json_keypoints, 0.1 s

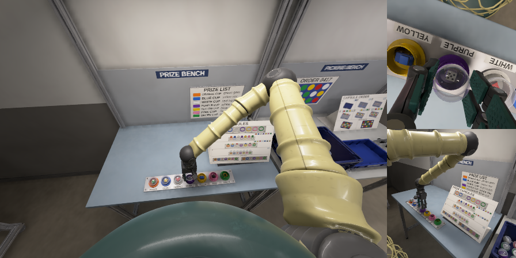R 478 -48 61, -1 0 -100, 3 100 0, 46. Base. Camera 130 -14 826, 69 -12 -71, -17 -99 0
{"arm": {"points": [479.0, -47.8, 181.2, 477.3, -81.1, 61.3, 479.3, -15.3, 61.1]}, "base": [0.0, 0.0, 0.000]}

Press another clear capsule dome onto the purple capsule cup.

{"arm": {"points": [479.0, -48.2, 169.4, 477.4, -76.6, 49.5, 479.1, -20.7, 49.3]}, "base": [0.1, 0.1, 0.000]}
